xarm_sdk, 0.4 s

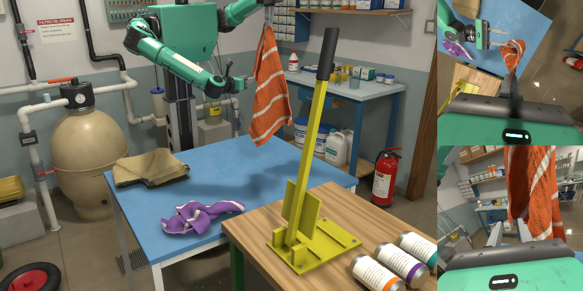R 652 28 1229, -29 95 -4, 96 29 -1, 35. L 721 83 1456, -3 0 -100, -25 97 1, 3. Base. Camera 1905 -784 1586, -81 42 -41, 48 88 -5
right.set_servo_cartesian([651.8, 28.2, 1228.8, -171.7, -87.5, 98.8])
right.set_gripper_position(268)
left.set_servo_cartesian([721.0, 82.8, 1455.7, 179.7, -1.9, -165.2])
left.set_gripper_position(22)
base.move(0.0, 0.0, 0.0)

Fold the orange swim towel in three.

right.set_servo_cartesian([641.0, 56.4, 1230.2, -172.6, -87.6, 99.5])
left.set_servo_cartesian([720.6, 82.4, 1456.1, 179.7, -1.9, -165.3])
left.set_gripper_position(0)
base.move(0.1, -0.1, 0.0)
